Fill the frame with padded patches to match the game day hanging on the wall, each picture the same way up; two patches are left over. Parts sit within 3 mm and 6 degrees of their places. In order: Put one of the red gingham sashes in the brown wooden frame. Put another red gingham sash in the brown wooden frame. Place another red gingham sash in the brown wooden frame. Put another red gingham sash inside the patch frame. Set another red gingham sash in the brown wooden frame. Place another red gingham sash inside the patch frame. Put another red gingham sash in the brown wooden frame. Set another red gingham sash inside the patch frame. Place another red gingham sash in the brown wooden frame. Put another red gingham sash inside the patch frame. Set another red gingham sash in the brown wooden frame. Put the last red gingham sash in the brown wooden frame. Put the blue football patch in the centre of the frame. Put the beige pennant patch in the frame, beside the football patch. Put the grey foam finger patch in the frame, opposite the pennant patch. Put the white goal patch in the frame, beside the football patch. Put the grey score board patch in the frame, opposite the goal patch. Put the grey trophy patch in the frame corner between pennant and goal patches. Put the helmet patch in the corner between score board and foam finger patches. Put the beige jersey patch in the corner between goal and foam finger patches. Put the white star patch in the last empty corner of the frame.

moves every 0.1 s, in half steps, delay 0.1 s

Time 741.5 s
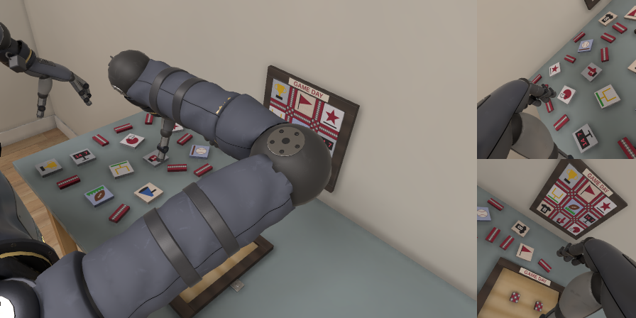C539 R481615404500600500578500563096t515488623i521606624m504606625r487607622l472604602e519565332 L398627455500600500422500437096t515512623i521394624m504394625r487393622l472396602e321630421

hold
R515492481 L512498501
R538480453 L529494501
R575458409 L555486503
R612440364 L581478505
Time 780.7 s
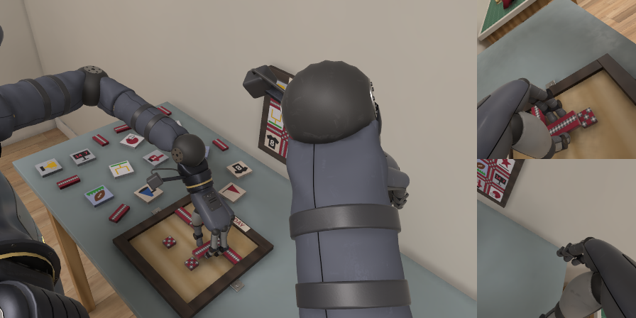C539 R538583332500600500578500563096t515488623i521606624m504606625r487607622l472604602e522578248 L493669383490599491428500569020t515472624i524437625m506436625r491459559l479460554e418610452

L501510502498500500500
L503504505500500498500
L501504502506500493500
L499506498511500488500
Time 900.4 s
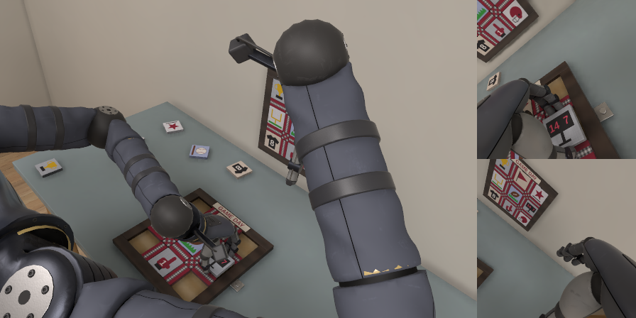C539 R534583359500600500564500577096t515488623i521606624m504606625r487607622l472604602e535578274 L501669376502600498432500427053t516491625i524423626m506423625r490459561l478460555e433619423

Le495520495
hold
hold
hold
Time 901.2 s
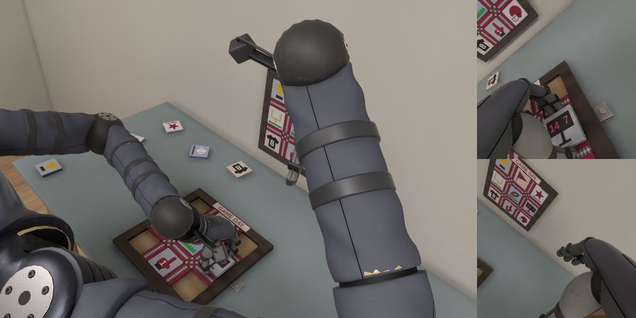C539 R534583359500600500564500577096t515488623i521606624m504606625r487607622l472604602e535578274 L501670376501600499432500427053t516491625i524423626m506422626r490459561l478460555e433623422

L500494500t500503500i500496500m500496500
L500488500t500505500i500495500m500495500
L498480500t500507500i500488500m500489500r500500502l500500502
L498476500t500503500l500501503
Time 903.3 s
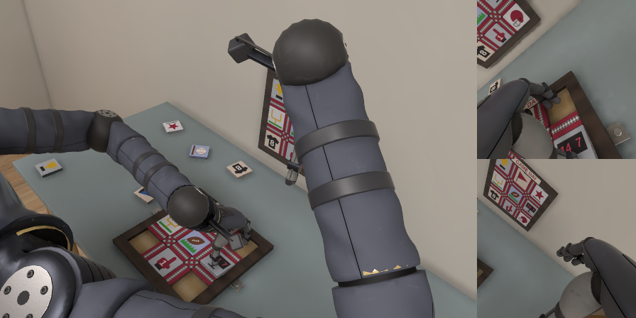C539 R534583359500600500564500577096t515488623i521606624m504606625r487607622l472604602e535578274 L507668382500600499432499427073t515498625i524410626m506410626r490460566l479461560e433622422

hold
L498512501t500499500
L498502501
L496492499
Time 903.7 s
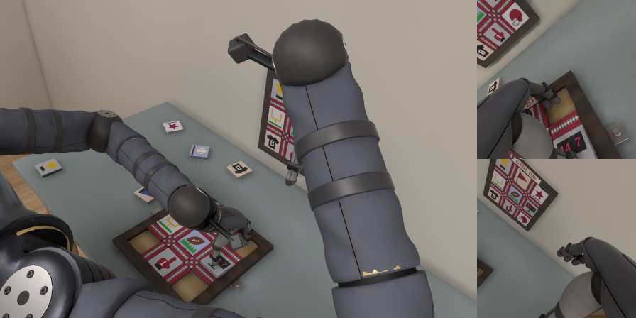C539 R534583359500600500564500577096t515488623i521606624m504606625r487607622l472604602e535578274 L507668382500600498432499427072t515497625i524410626m506410626r490460566l479461560e433622423

L493480494e503486503
L489472487501500496500e505482503
L490480489e501490504
L495492497
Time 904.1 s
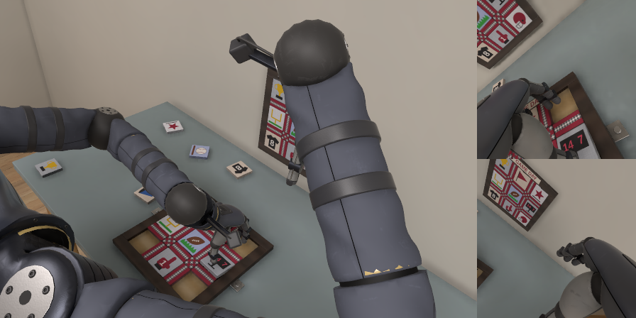C539 R534584359500600500564500577096t515488623i521606624m504606625r487607622l472604602e535578274 L506666381500600499432500427072t515497625i524410626m506410626r490460566l479461560e433620423

hold
hold
L522500493
L543500485501500502500
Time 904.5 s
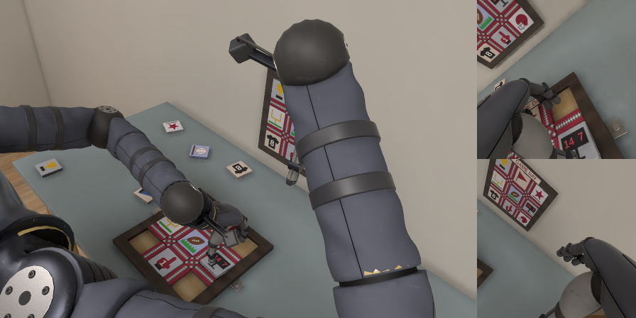C539 R534583359500600500564500577096t515488623i521606624m504606625r487607622l472604602e535578274 L505664380501600499432500427072t515497625i524410626m506410626r490460566l479461560e433619423

L552506481
L549512483
L529520489
L509522496
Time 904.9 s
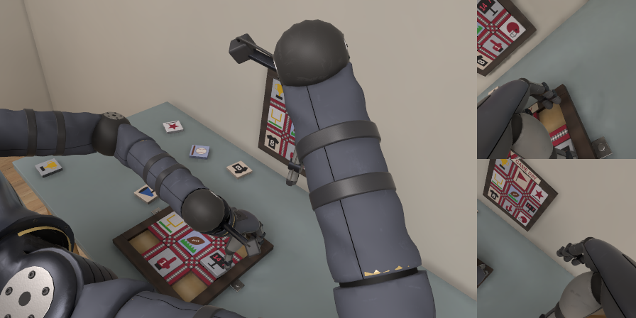C539 R534584359500600500564500577096t515488623i521606624m504606625r487607622l472604602e535578274 L514665377500600500432500427072t515497625i524410626m506410626r490460566l479461560e439619415

L500520502
L498514501
L497508503
L495502505
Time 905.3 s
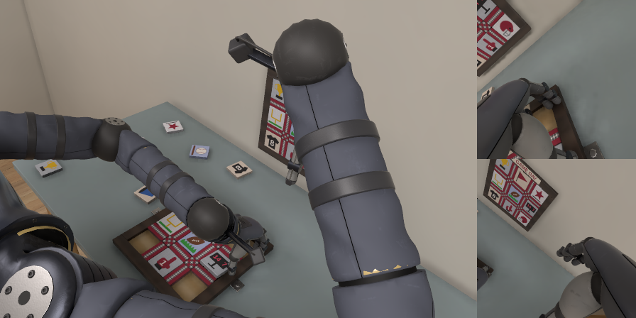C539 R534583359500600500564500577096t515488623i521606624m504606625r487607622l472604602e535578274 L516670377500600500432500427072t515496625i524410626m506410626r490460566l479461560e439621414

L494498507
L495498505
L495500503
L498498501
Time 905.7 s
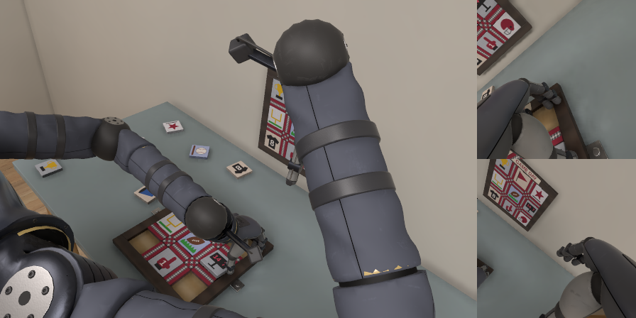C539 R534583359500600500564500577096t515488623i521606624m504606625r487607622l472604602e535578274 L515670378500600500432500427072t515496625i524410626m506410626r490460566l479461560e438621415

L500488500
L500476498
L492472498e505480505
L484474500
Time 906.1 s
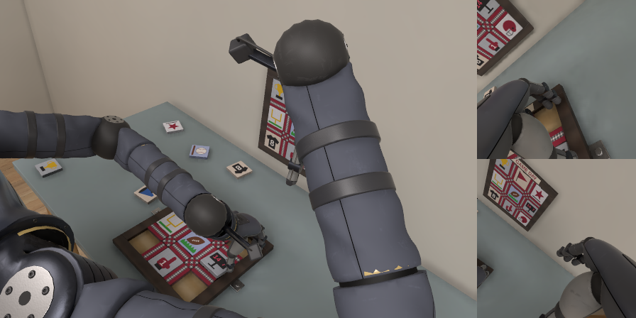C539 R534583359500600500564500577096t515488623i521606624m504606625r487607622l472604602e535578274 L515667378500600500432500427072t515496625i524410626m506410626r490460566l479461560e438620416

L487484501
hold
hold
L500500500
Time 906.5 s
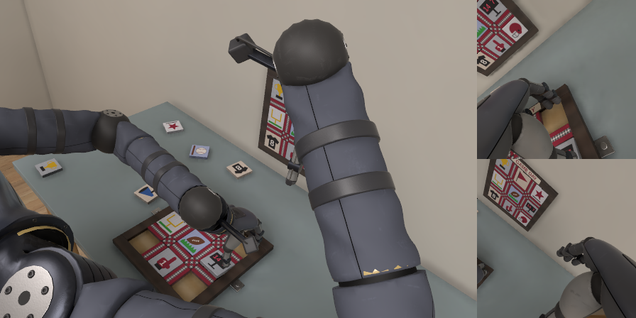C539 R534583359500600500564500577096t515488623i521606624m504606625r487607622l472604602e535578274 L512664378500600500432500427072t515496625i524410626m506410626r490460566l479461560e438618417

L498500501
L486500507
L476502515
L471508518
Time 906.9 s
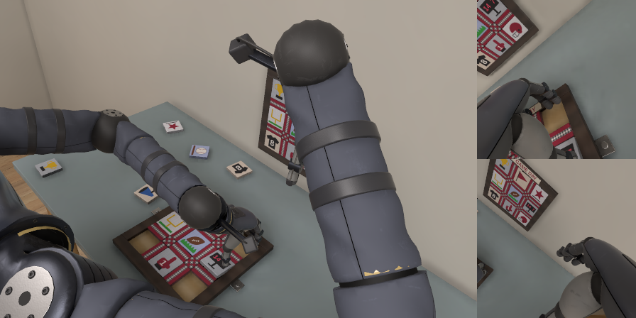C539 R534583359500600500564500577096t515488623i521606624m504606625r487607622l472604602e535578274 L511664378500600500432500427072t515496625i524410626m506410626r490460566l479461560e437618418

L472516516
L483518510
L495516505
L500514500
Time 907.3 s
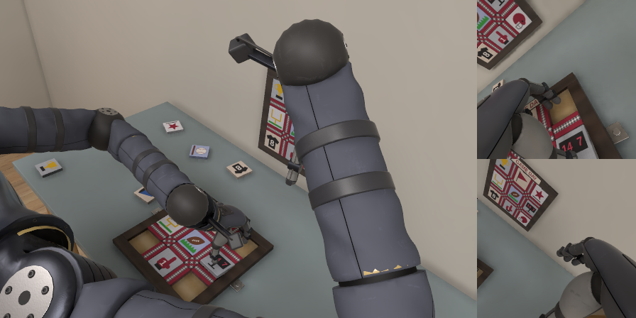C539 R534583359500600500564500577096t515488623i521606624m504606625r487607622l472604602e535578274 L506666382500600500432500427072t515496625i524410626m506410626r490460566l479461560e433620422

L500512500
L500510500
L498510500
L500506500
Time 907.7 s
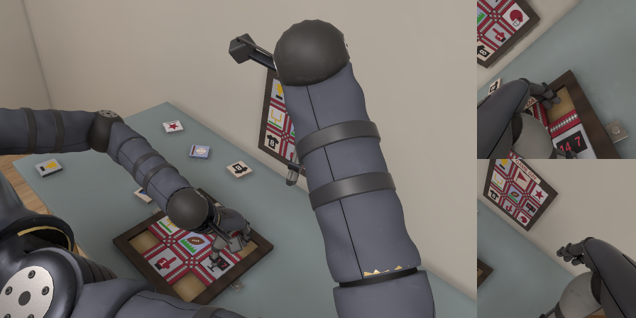C539 R534583359500600500564500577096t515488623i521606624m504606625r487607622l472604602e535578274 L506669382500600500432500427072t515496625i524410626m506410626r490460566l479461560e433622422

L500502500
hold
hold
L500490500
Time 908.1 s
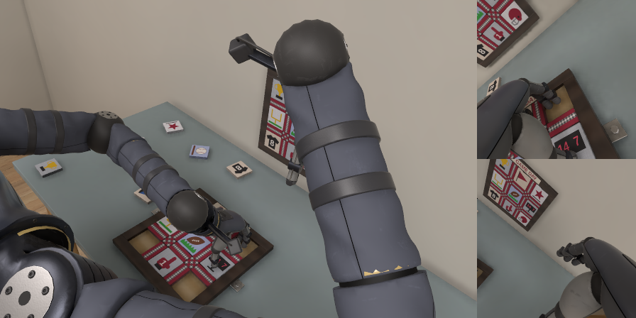C539 R534583359500600500564500577096t515488623i521606624m504606625r487607622l472604602e535578274 L506670381500600500432500427072t515496625i524410626m506410626r490460566l479461560e433622422

L500478500
L507470496
L512470493
L510480494
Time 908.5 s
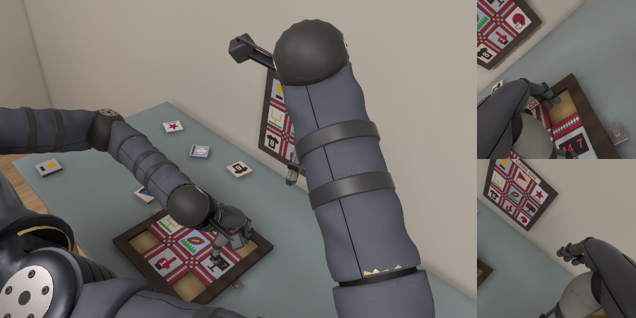C539 R534583359500600500564500577096t515488623i521606624m504606625r487607622l472604602e535578274 L507666381500600500432500427072t515496625i524410626m506410626r490460566l479461560e434621422

hold
hold
hold
hold
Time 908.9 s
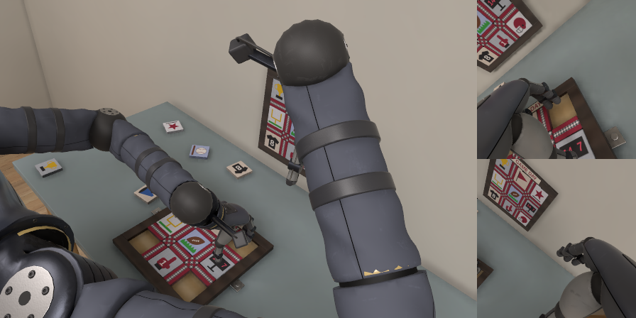C539 R534583359500600500564500577096t515488623i521606624m504606625r487607622l472604602e535578274 L508664380500600500432500427072t515496625i524410626m506410626r490460566l479461560e435619421

L486490507500506500500e492488517
L468480515500512500500
L439482533500522500500
L413490547500532500500
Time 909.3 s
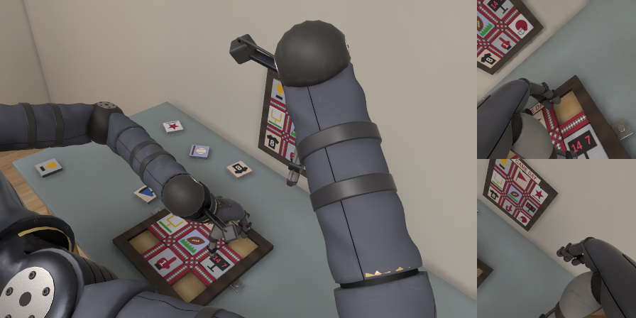C539 R534584359500600500564500577096t515488623i521606624m504606625r487607622l472604602e535578274 L504661383500600500428500431072t515496625i524410626m506410626r490460566l479461560e433618425

L391496560500538500500e384490598
L379498566500542500500e360482596
L375500567500544502500e340478585
L376500565500546502500e324476567
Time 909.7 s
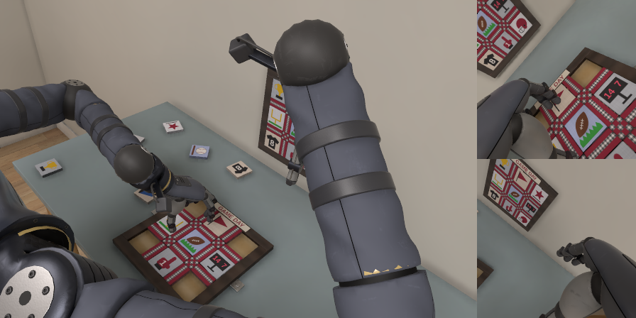C539 R534583359500600500563500577096t515488623i521606624m504606625r487607622l472604602e535578274 L480660396501600501411501454072t515496625i524410626m506410626r490460566l479461560e410616444

L376500565500546502500e307466549
L376500565500544502500
L375500567500544502500
L377502567498544501500
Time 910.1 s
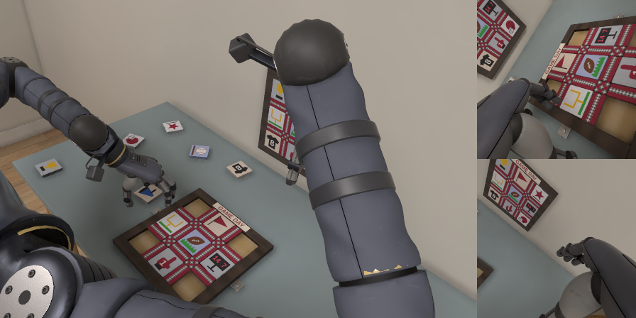C539 R534583359500600500564500577096t515488623i521606624m504606625r487607622l472604602e535578274 L454660410500600501401500486072t515496625i524410626m506410626r490460566l479461560e370609455

L384500563498542500500
L393500559500538500500e358452441
L398500558500538502500
L399500560500538502500
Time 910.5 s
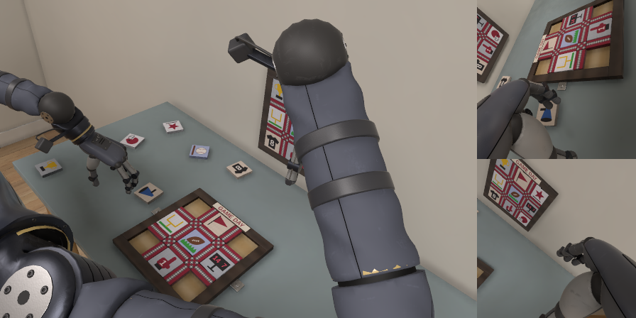C539 R534583359500600500564500577096t515488623i521606624m504606625r487607622l472604602e535578274 L430660423500600500401500516072t515496625i524410626m506410626r490460566l479461560e332599446

L395502559500538502500
L389502562500540500500
L382502562500542500500
L379504566500546502500
